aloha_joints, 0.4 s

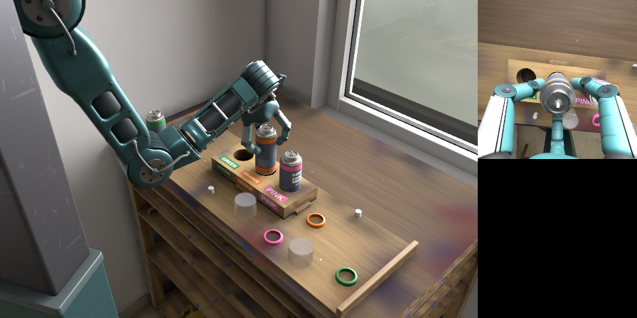R joints 43 12 108 44 -94 108, 448 -225 139, 25 -12 -96, -79 -60 -13, 47, tips 0 -31 152, 28 16 152, -28 16 152. Torso joints 754. Base. Camera -454 -481 769, 76 27 -59, 32 -95 -2
[0.756, 0.212, 1.879, 0.770, -1.635, 1.893, 0.32, 0.000, -0.031, 0.152, 0.028, 0.016, 0.152, -0.028, 0.016, 0.152, 0.754, 0.000, 0.000, 0.000]

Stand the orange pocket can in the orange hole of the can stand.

[0.759, 0.181, 1.802, 0.771, -1.554, 1.814, 0.22, 0.000, -0.015, 0.147, 0.009, 0.005, 0.144, -0.009, 0.005, 0.144, 0.754, 0.000, 0.000, 0.000]
